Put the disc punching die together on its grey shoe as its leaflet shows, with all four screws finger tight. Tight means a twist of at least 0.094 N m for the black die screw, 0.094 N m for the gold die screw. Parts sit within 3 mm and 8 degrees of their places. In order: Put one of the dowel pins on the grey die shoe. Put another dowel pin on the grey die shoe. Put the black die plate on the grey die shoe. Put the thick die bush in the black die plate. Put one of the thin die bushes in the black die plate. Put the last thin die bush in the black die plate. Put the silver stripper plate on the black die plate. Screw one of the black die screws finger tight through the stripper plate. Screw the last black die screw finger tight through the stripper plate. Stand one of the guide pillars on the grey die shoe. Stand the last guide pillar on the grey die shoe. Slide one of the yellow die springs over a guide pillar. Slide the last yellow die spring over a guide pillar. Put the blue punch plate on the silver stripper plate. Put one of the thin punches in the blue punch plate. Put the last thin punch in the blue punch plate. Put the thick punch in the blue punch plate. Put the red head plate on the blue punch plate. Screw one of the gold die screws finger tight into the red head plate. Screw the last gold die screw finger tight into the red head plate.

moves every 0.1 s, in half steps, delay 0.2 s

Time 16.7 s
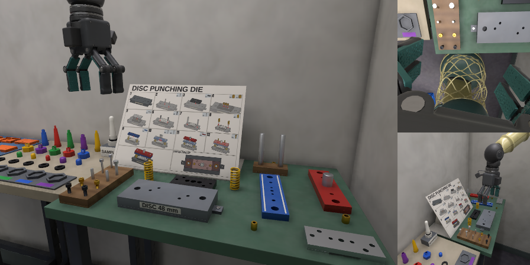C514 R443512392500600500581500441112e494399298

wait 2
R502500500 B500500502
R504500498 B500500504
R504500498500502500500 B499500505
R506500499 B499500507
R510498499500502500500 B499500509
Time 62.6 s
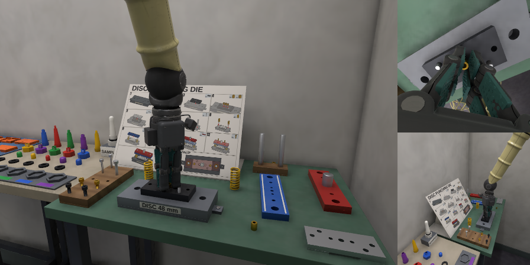C514 R483563386500600500544500410009e464399334

hold
hold
hold
hold
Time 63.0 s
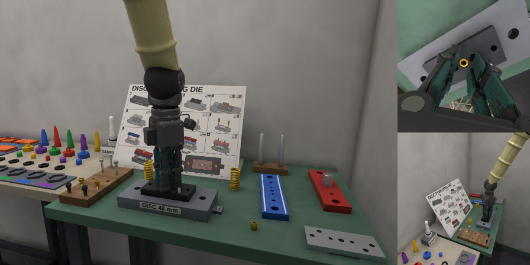C514 R483563386501600500544500410022e463399334

hold
R500488500
R502474500
R504460496
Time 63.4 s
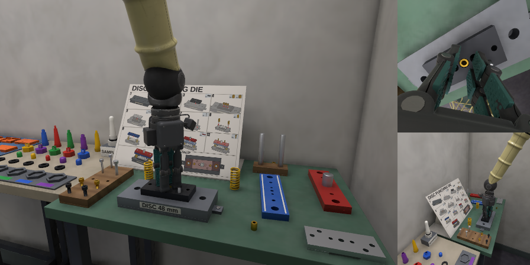C514 R483563386501600500544500410022e463399334

R509456493500500500509
R528472485
R549494473
R571510461
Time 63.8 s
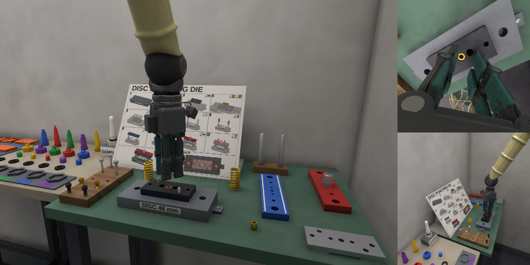C514 R485554386501600500544500410030e461395327

R586516453
R592518450
R592518448
R594518448
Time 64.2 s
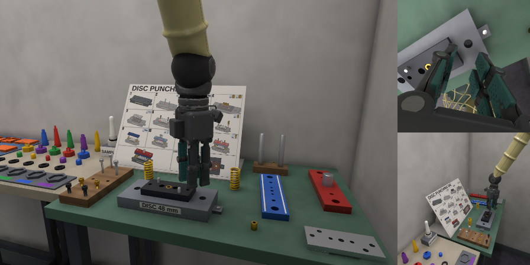C514 R501557376500600500544500410031e472395323

R592518448500500498500e571510474
R582518453
R568516463
R543518478
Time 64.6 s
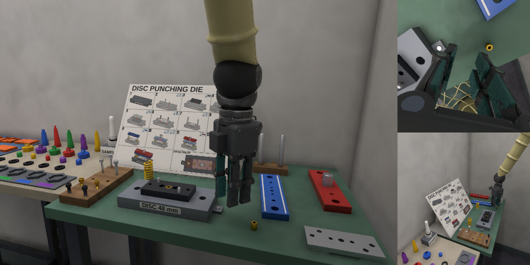C514 R520561365500600500544500410031e488397317

R521522490
R508518497
R502512498
hold
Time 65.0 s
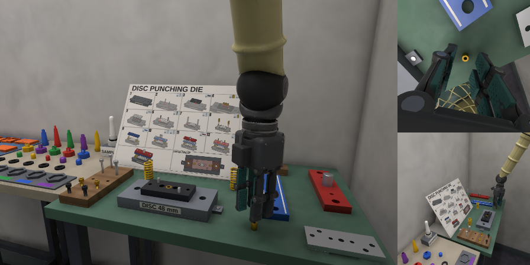C514 R529565360500600500544500410031e497400316

hold
hold
R498508500
R498518498
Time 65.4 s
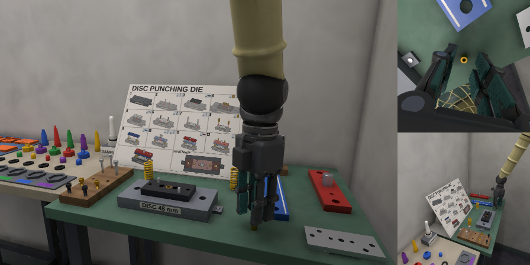C514 R529566360500600500544500410031e497401317

R498522498502500498500
R500522498
R500516500500500500500
R498510500
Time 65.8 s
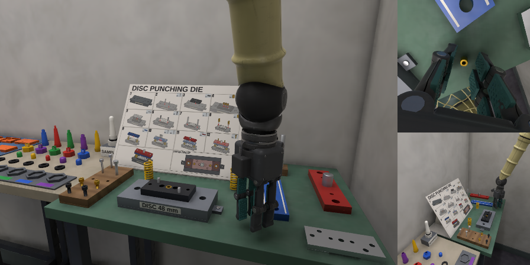C514 R529570360501600501544500410031e498402320

hold
hold
R500498500
hold
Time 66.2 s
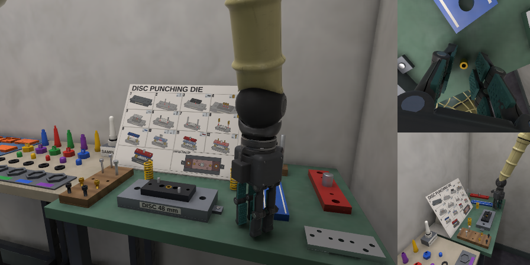C514 R529572360501600500544500410031e500404322

hold
hold
R498500500500500500469
hold
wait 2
